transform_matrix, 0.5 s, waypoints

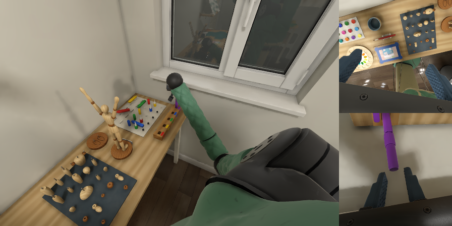R 726 -562 963, 45 -49 -74, 73 68 -1, 30. L 563 310 1411, 0 0 -100, 0 -100 0, 110. Base. Head -37 43. Camera 126 -48 1512, 58 -43 -69, -60 -80 0
right matrix: -0.512 0.731 0.452 0.726 0.541 0.683 -0.491 -0.562 -0.667 -0.007 -0.745 0.963; gripper: 0.030
left matrix: 1.000 0.000 -0.002 0.563 0.000 -1.000 0.000 0.310 -0.002 0.000 -1.000 1.411; gripper: 0.110
base: 0.000 0.000 0.000
head: -0.640 0.759

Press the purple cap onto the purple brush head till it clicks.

right matrix: -0.512 0.731 0.452 0.726 0.542 0.683 -0.490 -0.561 -0.667 -0.006 -0.745 0.933
left matrix: 1.000 0.000 -0.002 0.562 0.000 -1.000 -0.002 0.310 -0.002 0.002 -1.000 1.411
